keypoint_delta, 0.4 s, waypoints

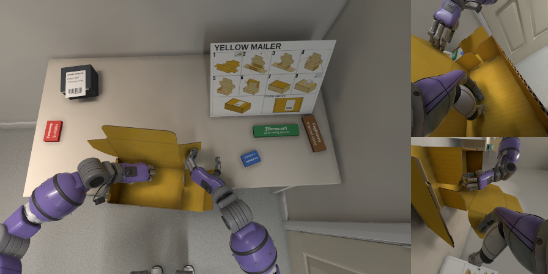R 10 782 190, 12 47 88, -98 -8 18, 60, tips 15 9 125, 21 84 126, 4 84 125, -12 84 121. L -219 905 141, -1 100 6, -99 0 -17, 11, tips 15 -35 122, 21 -59 123, 4 -63 124, -12 -66 122. Base. Camera 1721, 1 95 32, 100 -1 0

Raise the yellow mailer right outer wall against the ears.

R507501481495499501504500500t500501500i500500500m500500500r498501501 L498514499488499498506500501t501506502i500494502m500499500r500501500 B500500500
